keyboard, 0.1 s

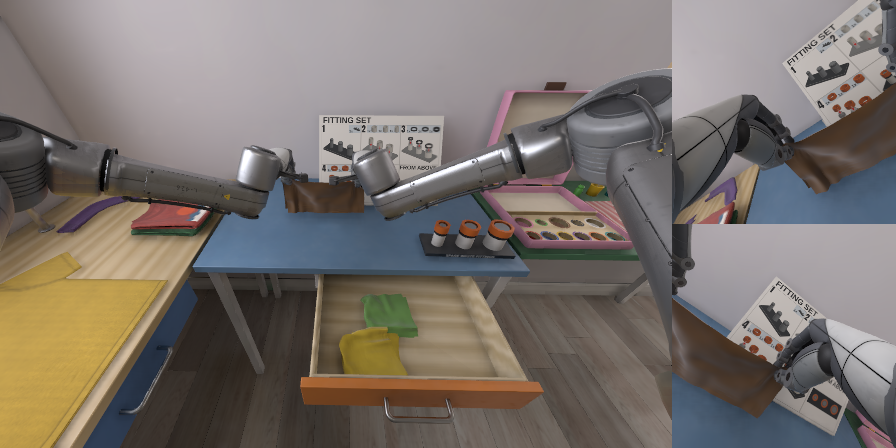R 66 357 654, 0 88 47, 0 -47 88, 0, tips 18 45 133, 26 59 135, 6 58 134, -12 47 60. L -139 350 656, 0 88 47, 0 47 -88, 0, tips 18 -44 133, 25 -60 135, 7 -59 134, -11 -46 61. Base. Head 0 38. Camera 1255, 0 62 78, 100 0 0

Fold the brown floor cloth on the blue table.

-
